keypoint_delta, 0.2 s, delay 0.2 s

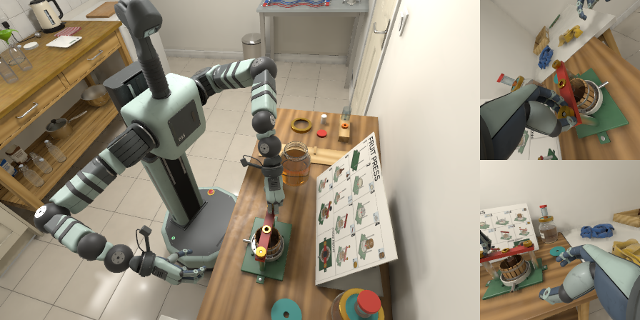R -203 747 305, 65 56 52, 62 1 -78, 56, tips 12 5 105, 19 73 106, 5 74 105, -8 34 55. L 27 754 476, 1 100 1, -8 -1 100, 19, tips 18 -22 104, 20 -55 105, 4 -53 104, -8 -36 47. Base. Camera 894, -7 74 67, 99 10 0

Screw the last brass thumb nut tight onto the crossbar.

R500500500493500510509500490t500494500i500507500m500506500r500500500 L500499500500500503500500494t500501500i500499500m500499500r500500500 B500500500
